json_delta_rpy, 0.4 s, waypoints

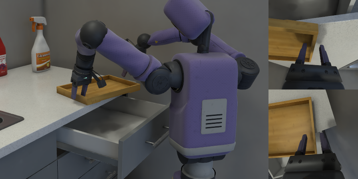R 464 136 972, 43 25 -87, 50 -86 0, 36. L 304 376 939, 22 13 -97, -50 87 0, 36. Camera -925 551 1355, 91 -29 -30, -29 -95 4

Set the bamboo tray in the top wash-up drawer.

{"right": {"position": {"x": 6.8, "y": 4.1, "z": -26.6}, "rotation": {"roll": 0.1, "pitch": -0.3, "yaw": 0.0}}, "left": {"position": {"x": 29.3, "y": 17.4, "z": -2.3}, "rotation": {"roll": -12.1, "pitch": 20.1, "yaw": -1.8}}}
